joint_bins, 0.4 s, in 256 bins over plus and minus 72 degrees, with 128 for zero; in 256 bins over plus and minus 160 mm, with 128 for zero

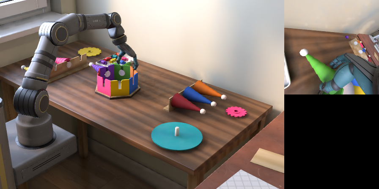R joints -20 33 -21 70 -11 72 71, 564 2 56, -12 21 -97, 40 -89 -24, 56, tips 12 5 105, 18 73 105, 4 73 105. Torso joints 307. Base. Camera -740 -1191 844, 68 57 -46, 65 -76 1

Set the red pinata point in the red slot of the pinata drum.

136 120 128 124 127 131 106 178 128 128 128 128 128 128 128 128 128 128 128 128 128
